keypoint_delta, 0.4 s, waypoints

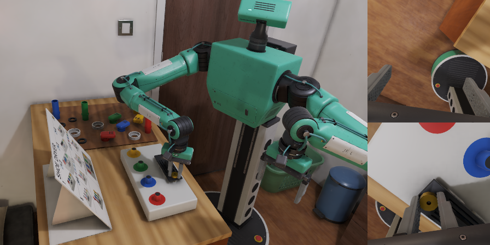R 45 742 908, 0 100 1, -98 0 22, 25. L 331 553 657, 1 100 0, -71 0 71, 110. Base. Camera 833, 5 49 87, 99 -11 0

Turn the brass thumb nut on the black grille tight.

R501500501471500473524499526 L500500500 B500500500
